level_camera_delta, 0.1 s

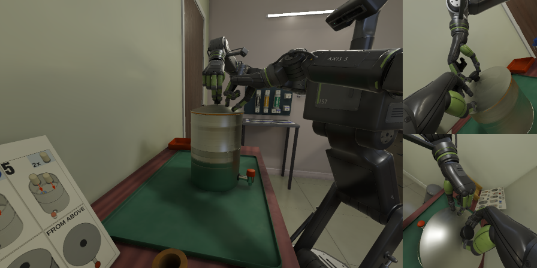R 61 16 684, 0 100 0, -21 0 -98, 30, tips 14 25 124, 24 69 125, 6 70 125, -10 41 62, -21 40 56. L 102 44 620, -42 86 28, 72 50 -48, 5, tips 15 -32 124, 16 -60 125, 6 -44 75, -10 -40 66, -22 -39 60. Base. Camera 359, 0 23 97, 100 -1 0

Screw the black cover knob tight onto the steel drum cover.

R500502500500539500485t502520495i499491498m500491498r500500498l500500499 L500502500500500500505t500504501i500500500m500500500r500500500l500500500 B500500500
